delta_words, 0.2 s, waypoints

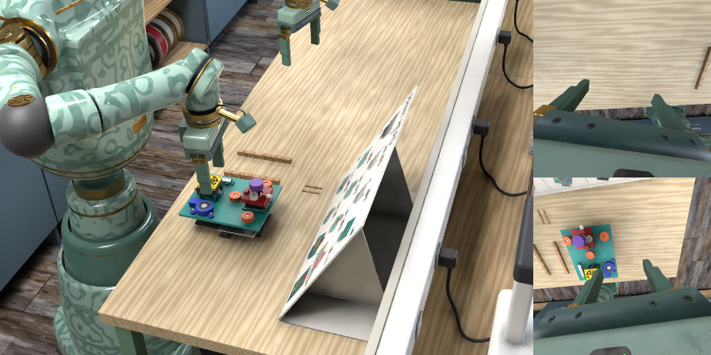R -154 858 1125, 1 100 0, -23 0 -97, 70. L 26 904 1659, 1 100 0, -60 0 -80, 110. Base. Camera 1055, -4 61 79, 100 6 0

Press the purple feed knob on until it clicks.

R left 10 up 9 near 11 ccw 2 tipleft 1 L right 0 B500500500
